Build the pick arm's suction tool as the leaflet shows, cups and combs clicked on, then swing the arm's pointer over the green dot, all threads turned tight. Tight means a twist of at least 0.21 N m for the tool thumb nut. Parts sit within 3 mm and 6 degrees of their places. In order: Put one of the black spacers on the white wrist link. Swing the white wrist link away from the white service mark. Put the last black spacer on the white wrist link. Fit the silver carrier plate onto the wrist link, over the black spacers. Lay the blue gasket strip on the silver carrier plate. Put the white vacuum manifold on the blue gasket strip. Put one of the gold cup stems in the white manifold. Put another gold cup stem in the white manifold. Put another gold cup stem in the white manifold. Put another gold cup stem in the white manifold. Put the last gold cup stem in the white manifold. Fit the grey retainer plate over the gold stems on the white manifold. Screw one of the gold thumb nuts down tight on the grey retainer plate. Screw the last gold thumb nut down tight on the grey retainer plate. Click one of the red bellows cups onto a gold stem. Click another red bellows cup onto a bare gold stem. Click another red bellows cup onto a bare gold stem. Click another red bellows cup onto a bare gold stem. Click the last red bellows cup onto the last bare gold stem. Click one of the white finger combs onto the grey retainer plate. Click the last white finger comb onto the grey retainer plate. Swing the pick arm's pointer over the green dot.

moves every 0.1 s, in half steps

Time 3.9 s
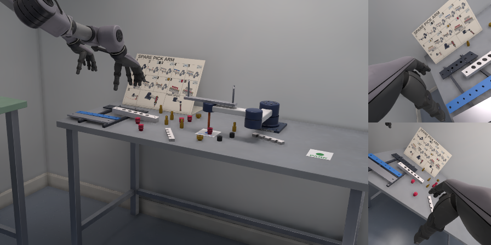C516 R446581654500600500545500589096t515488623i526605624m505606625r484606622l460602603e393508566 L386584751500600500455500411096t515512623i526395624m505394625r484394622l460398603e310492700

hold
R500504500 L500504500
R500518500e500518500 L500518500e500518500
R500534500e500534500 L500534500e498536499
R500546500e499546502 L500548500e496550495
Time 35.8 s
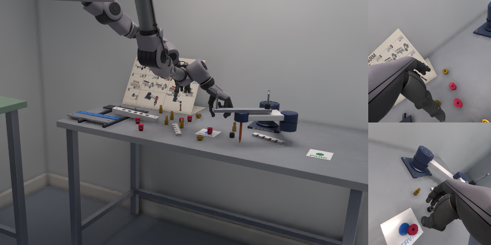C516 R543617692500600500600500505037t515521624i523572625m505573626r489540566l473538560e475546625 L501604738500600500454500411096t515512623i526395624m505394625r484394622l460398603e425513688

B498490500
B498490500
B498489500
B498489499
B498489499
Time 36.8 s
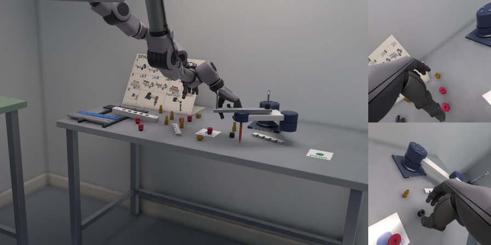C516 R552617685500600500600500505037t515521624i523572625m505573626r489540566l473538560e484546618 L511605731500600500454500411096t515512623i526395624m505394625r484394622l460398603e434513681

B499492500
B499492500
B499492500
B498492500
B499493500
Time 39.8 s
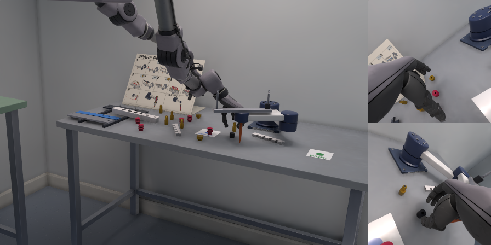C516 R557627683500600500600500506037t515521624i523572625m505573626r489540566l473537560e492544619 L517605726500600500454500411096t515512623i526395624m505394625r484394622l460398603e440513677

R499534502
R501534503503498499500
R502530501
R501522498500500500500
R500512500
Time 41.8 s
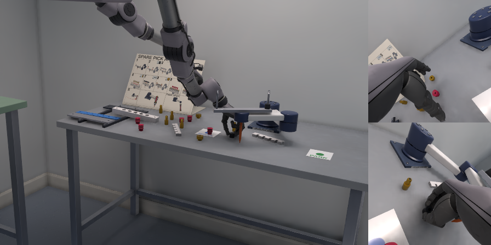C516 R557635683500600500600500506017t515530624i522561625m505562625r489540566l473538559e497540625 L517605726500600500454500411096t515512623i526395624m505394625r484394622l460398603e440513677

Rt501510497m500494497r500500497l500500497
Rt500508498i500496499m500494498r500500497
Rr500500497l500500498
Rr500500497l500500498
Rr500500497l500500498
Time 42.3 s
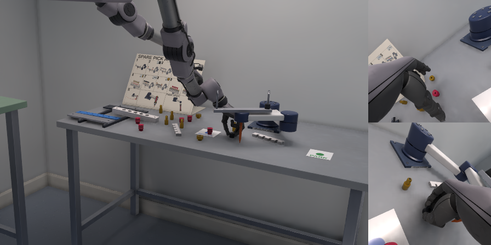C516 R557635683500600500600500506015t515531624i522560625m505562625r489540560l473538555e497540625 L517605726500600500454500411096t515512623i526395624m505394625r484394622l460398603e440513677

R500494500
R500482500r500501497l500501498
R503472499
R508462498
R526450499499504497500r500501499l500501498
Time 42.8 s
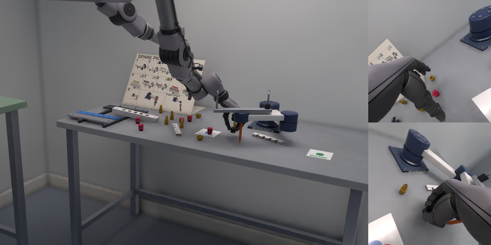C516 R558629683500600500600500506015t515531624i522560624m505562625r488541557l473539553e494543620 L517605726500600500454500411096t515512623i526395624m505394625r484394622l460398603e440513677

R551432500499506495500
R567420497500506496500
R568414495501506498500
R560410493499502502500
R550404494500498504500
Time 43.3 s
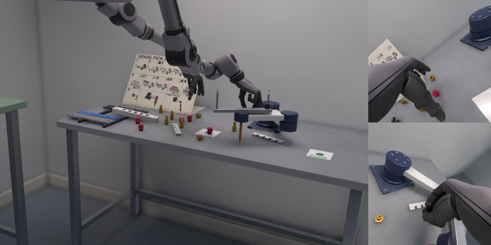C516 R575605682502600501600498502015t515531624i522560624m505562625r488542556l472540551e500543617 L517605726500600500454500411096t515512623i526395624m505394625r484394622l460398603e440513677

R539402493501494505500t501510497r500501500
R526398495504486509500t501509498
R512402495504480509500t501510497i500496499m500494497
R502404497504476509500t501511497m500493497
R490410497504472509500t501512497i500495499
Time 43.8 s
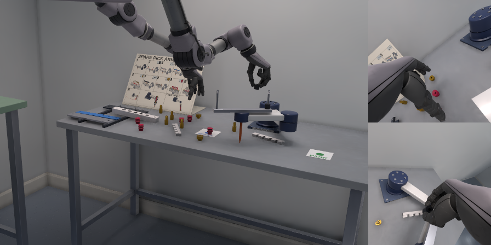C516 R579578681494600504598505519015t515532624i522560625m505561625r488543556l472540551e507543612 L517605726500600500454500411096t515512623i526395624m505394625r484394622l460398603e440513677

R481418496505468507500
R474426494504466505500
R470432492502466504500
R468436491502466501500
R467440490503466499500
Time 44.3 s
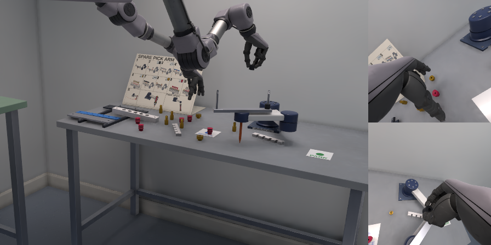C516 R571558679491599504587506549014t515532624i522560625m505562625r488543556l472540551e510544606 L517604726500600500454500411096t515512623i526395624m505394625r484394622l460398603e440513677

R463444488501464498500
R461446487501464498500
R461448487499464497500
R462452482499466495500
R460452481500466493500
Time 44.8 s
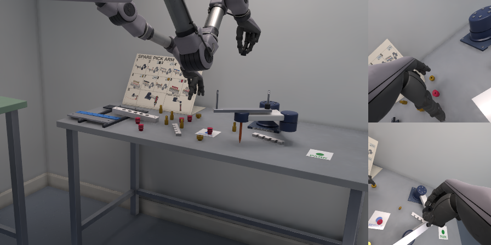C516 R560544674494600502566502575014t515532624i522560625m505562625r488543556l472540551e513544601 L517604726500600500454500411096t515512623i526395624m505394625r484394622l460398603e440513677

R459454479500466493500
R464460482499468495500
R471466483499474495500
R481478489499484497500
R490488494499490497500
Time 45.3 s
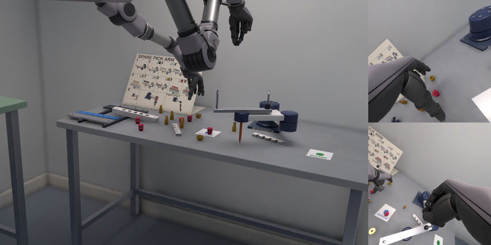C516 R552535670500600500547500588014t515532624i522560625m505562625r488543556l472540551e515544598 L517605726500600500454500411096t515512623i526395624m505394625r484394622l460398603e440513677

R497494498t500510497i500496499m500494498
R497498501t499507498i500497499m500495498
hold
hold
Rt501508498i500498499
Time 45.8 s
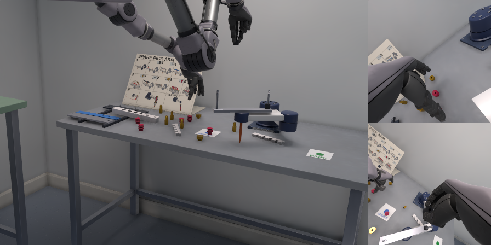C516 R552534670501600500546500589015t514531624i522560625m505562625r488543556l472540551e515544598 L517605726500600500454500411096t515512623i526395624m505394625r484394622l460398603e440513677

B496500501
B484502502
R499502497 B472503504
B469503504
B476503503
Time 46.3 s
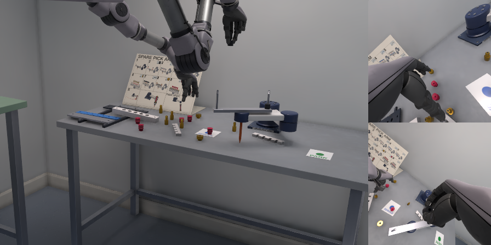C516 R545535661500600500545500589015t515531624i522560625m505562625r488543556l472540551e510544591 L509605717500600500455500411096t515512623i526395624m505394625r484394622l460398603e434513669

hold
hold
hold
hold
hold
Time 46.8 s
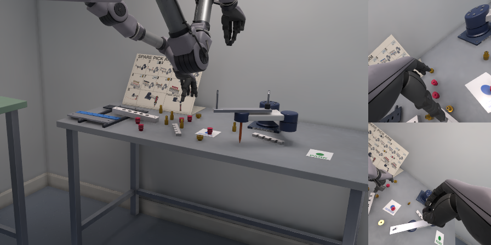C516 R545534661501600500545500589015t515531624i522560625m505562625r488543556l472540551e508544589 L509605717500600500455500411096t515512623i526395624m505394625r484394622l460398603e433513667

hold
hold
hold
R497504498500496500500
R493508496500492500500
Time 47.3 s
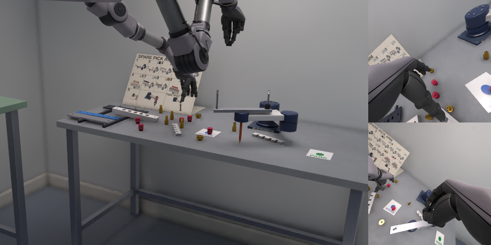C516 R544535661501600500544500590015t515531624i522560625m505562625r488543556l472540551e508544588 L509605717500600500455500411096t515512623i526395624m505394625r484394622l460398603e433513667

R486520492500486500500
R483532490500478500500
R479548488499474502500
R478564487499472502500
R479578488502476501500
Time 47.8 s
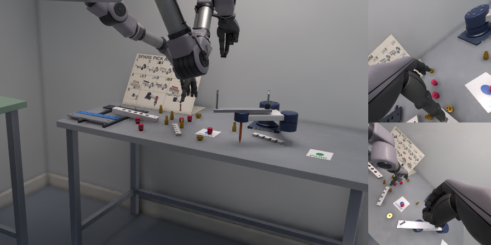C516 R539548658500600500523500597015t515531624i522560625m505562625r488543556l472540551e508545576 L509604717500600500455500411096t515512623i526395624m505394625r484394622l460398603e433513667

R481586489502480501500t501510497i500497499m500494497
R486590492500484500500t501511497i500496499m500493497
R491592495500488500500t501513496i500495499
R495580497
R498562496
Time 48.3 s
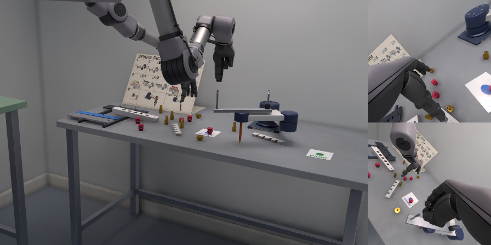C516 R536569656500600499512501599014t515532624i522560625m505562625r488543556l472540551e499548565 L509605717500600500455500411096t515512623i526395624m505394625r484394622l460398603e433513667

R498538499
R500516500t501507498i500498499m500494498
R500506500500498500500
hold
Rm500495498
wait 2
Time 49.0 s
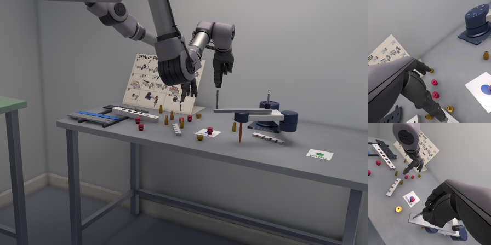C516 R536575656500600500511500599015t515531624i522560625m505562625r488543556l472540551e497549565 L509605717500600500455500411096t515512623i526395624m505394625r484394622l460398603e433513667

R499508502
R498516503
R498516503
R499512502
R500508500
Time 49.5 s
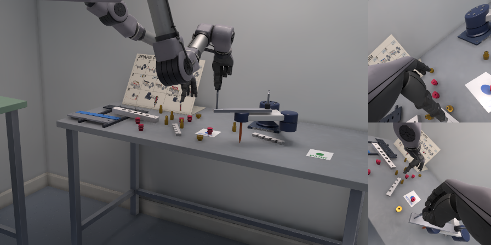C516 R536577657500600500511500599015t515531624i522560625m505562625r488543556l472540551e495549565 L509605717500600500455500411096t515512623i526395624m505394625r484394622l460398603e433513667

R500508500
R500510500
R500510500
R500506500
R500502500
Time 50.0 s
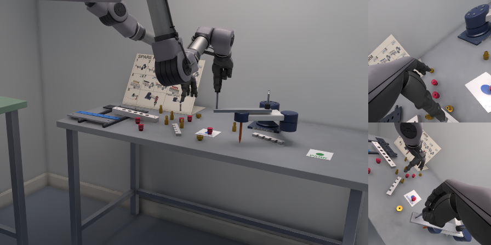C516 R536580657500600500511500599015t515531624i522560625m505562625r488543556l472540551e495549565 L509605717500600500455500411096t515512623i526395624m505394625r484394622l460398603e433513667

hold
hold
R500504500
R500510500
R500514500
R500514500
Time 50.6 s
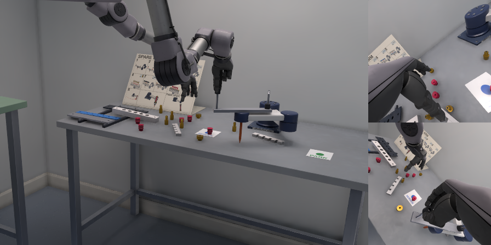C516 R536582657500600500511500599015t515531624i522560625m505562625r488543556l472540551e494549565 L509605717500600500455500411096t515512623i526395624m505394625r484394622l460398603e433513667

R500516500
R500518500
R500512500
hold
hold
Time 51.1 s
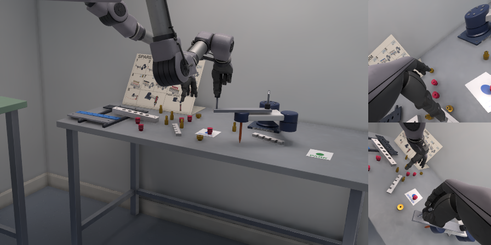C516 R536585657500600500511500599015t515531624i522560625m505562625r488543556l472540551e493550565 L509605717500600500455500411096t515512623i526395624m505394625r484394622l460398603e433513667

R500522500
R500544500
R499554502
R500548500
R500534500t499508498
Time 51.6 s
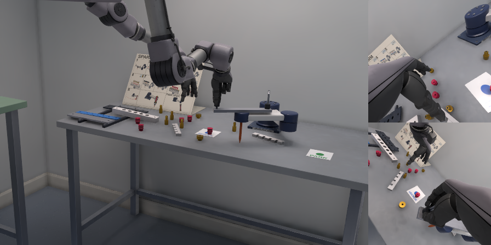C516 R536595657500600500511501599015t515531624i522560625m505562625r488543556l472540551e491550566 L509605717500600500455500411096t515512623i526395624m505394625r484394622l460398603e433513667

R500514500
R500504500
Rt500510497m500495498
Rt500512497i500497499m500494498
Rt501513496i500496499m500493497
hold
L499500502501500498500
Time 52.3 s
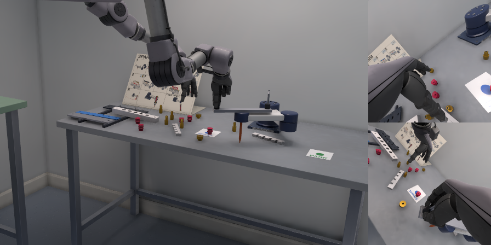C516 R536597657500600500511500599014t515531624i522560625m505561625r488543556l472540551e490550566 L509605717500600500455500411096t515512623i526395624m505394625r484394622l460398603e433513667

L498502508502498497500
L496506519502496492500
L492512521504494486500e481528496
L491510532507494481500
L488510537510492476500
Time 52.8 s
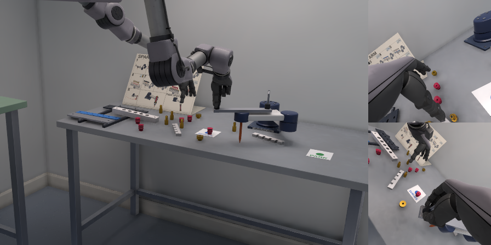C516 R536597657500600500511500599014t515532624i522560625m505561625r488543556l472540551e490550566 L508606723512599505460509409096t515512623i526395624m505394625r484394622l460398603e430516667

L479514543510490471500
L473514547512492468500
L466510550514492464500
L460504549514494460500
L449502544515496458500
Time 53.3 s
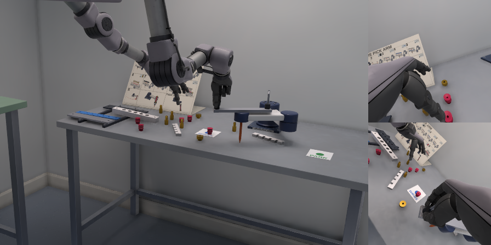C516 R536597657500600500511500599014t515532624i522560625m505561625r488543556l472540551e490550566 L500608737543588518473532409096t515512623i526395624m505394625r484394622l460398603e419526667

L441492542517498454500
L439476534522506455500
L439452529529516454500
L448424521533530459500
L465410505533542471500
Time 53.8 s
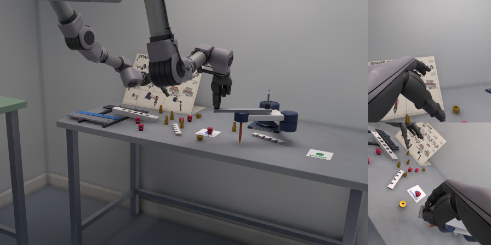C516 R536597657500600500511500599014t515532624i522560625m505561625r488543556l472540551e490550566 L486595745576559526478562425096t515512623i526395624m505394625r484394622l460398603e401538663

L473414491532548484500
L470428480527550497500
L462444473520550509500
L451458469513548521500
L436472470507542532500
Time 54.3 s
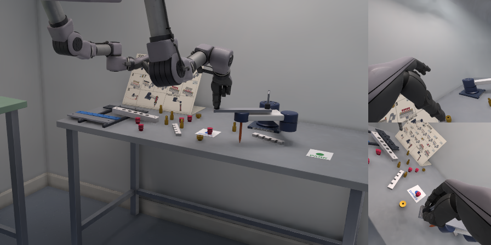C516 R536597657500600500511500599014t515532624i522560625m505561625r488543556l472540551e490550566 L476579737579562500445570455096t515512623i526395624m505394625r484394622l460398603e390543660

L423484474504534541500
L409490482499524550500
L399490490496512555500
L393486498495500557500
L386480501495488557500
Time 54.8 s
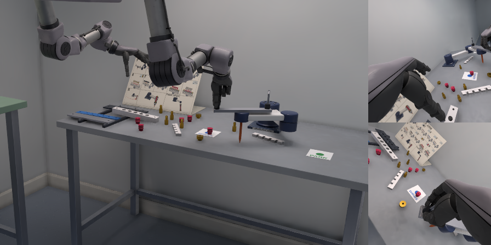C516 R536597657500600500511500599014t515532624i522560625m505561625r488543556l472540551e490550566 L447577733540591489414533462096t515512623i526395624m505394625r484394622l460398603e380546656

L381472505495478557500
L383464506497470554500
L389456505498464547500
L393448500501458542500
L401436500503454534500
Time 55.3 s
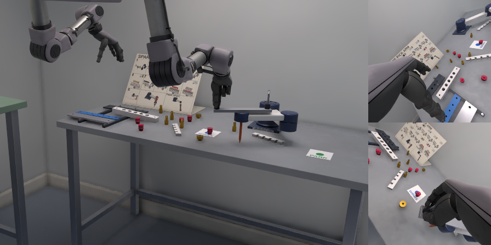C516 R536597657500600500511500599014t515532624i522560625m505561625r488543556l472540551e490550566 L418568733503600492422497437096t515512623i526395624m505394625r484394622l460398603e371547652

L415424499506454525500
L437420500506460513500
L460416502508466502500
L477418503509474496500
L490430501507482495500
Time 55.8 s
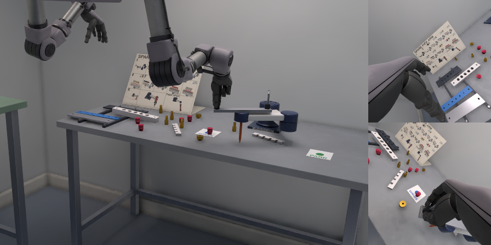C516 R536597657500600500511500599014t515532624i522560625m505561625r488543556l472540551e490550566 L402544733497600498451497413096t515512623i526395624m505394625r484394622l460398603e365546655

L497448501504490493500
L499462502504494493500
L499480502
hold
hold
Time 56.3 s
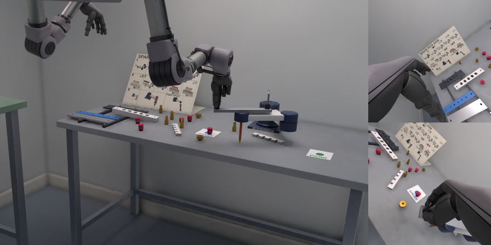C516 R536597657500600500511500599016t515531624i522560625m505562625r488543556l472540551e490550566 L402538733500600500455500411096t515512623i526395624m505394625r484394622l460398603e364544659

Rt500511497m500494498 L500500500
Rt500505499i500498500m500497500
Rt500499500i500501500m500500499
Rm500501500
Ri500501500
Rt500499500i500501500m500501500 L500500500500498500500
Rt500498500i500502500m500502500
Rt500494500i501508500m500507500r500499501l500499501
Rt500493500i501509500m500508500r500499505l500499504
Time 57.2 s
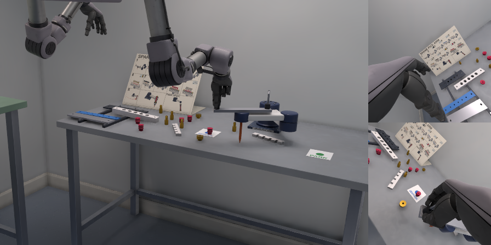C516 R536597656500600500511500599023t515527624i522564625m505566625r488543556l472540551e490550566 L402538733500600500456500410096t515512623i526395624m505394625r484394622l460398603e365544659

Rt500496500m500505500r500499505l501498505
Rr500499505l500498505 Lt500499500i500501500m500501500r500501500
R500492500r500499505l500499504 L498502499t500496501i500504501m500504500r500504500l501503502
R500478500r500499504l500500503 L499504497t500493501i499507501m500508500r501507500l501505503
R500458500r500499503 L499526495498500499500t500491501i499509501m500510500r501509500l502507504
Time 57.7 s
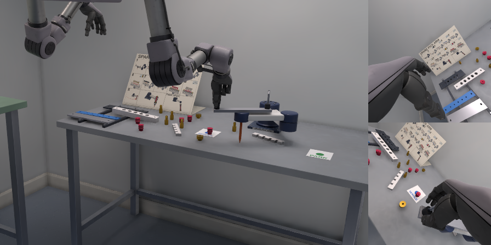C516 R536595657500600500511500599033t515523624i523571625m505571625r489541565l473537558e490550565 L401538733500600500456500410094t515508624i525399625m505398625r484398622l461401605e365545658

R500436500l500500501 L497556489498500496500t500490500i499510500m500510500r501510500l502508504
R503420502500504500500 L496582484t500490500i499510500m500510500r501511500l502509503
R508408502500510500500 L496596484499500495500t500489500i499510500m500511500r501511500l502509502
R515400506500514500500 L496604484t500494500i500504500m500505500r500505500l501504501
R517402510500518500500 L493604484499500497500t500494500i500504500m500505500r500505500l500502499
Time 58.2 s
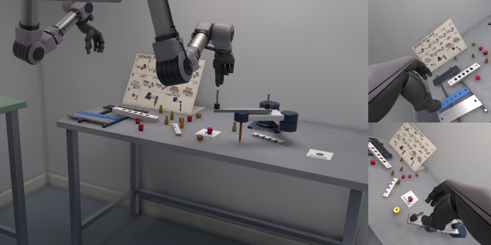C516 R537572657500600500518500598033t515523624i523571625m505571625r489540566l473537559e496549567 L401560729503600498455500410064t515493624i524414626m505414625r486414622l464417611e358549643

R520402509500520500500 L496604484499500495500t500498500i500500499m500501500l500500499
R521400512500522500500 L497606485t500486500i500507500m500504500r500503500
R522404510499524502500 L496606486499500497500t500499500i500501500m500502500l500498499
R522406510499524502500 L497604489499500497500i500501500l500499500
R517420510500520500500 L497604489499500497500
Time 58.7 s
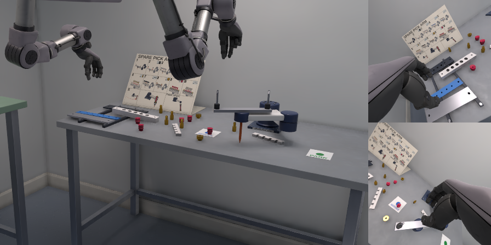C516 R543546660500600500538500592033t515523624i523571625m505571625r489540566l473537559e505546580 L400589725507600496455500411055t515487624i524417625m505417625r486417622l464416609e357550630

R513440510500516500500 L495606488499500497500l500501500
R509470505 L496604491499500497500
R503488502500504500500 L498608492
R503500499 L499592495501500498500
L498572496
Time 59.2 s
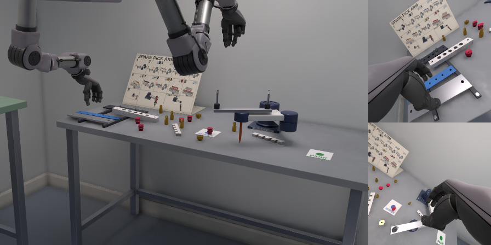C516 R545538661500600501546499589033t515523624i523571625m505571625r489540566l473537559e508544587 L399617723509599495455500411057t515489624i524417625m505417625r486417622l464417609e361551628

L500550500
L502524501
L500510500
hold
L500502500
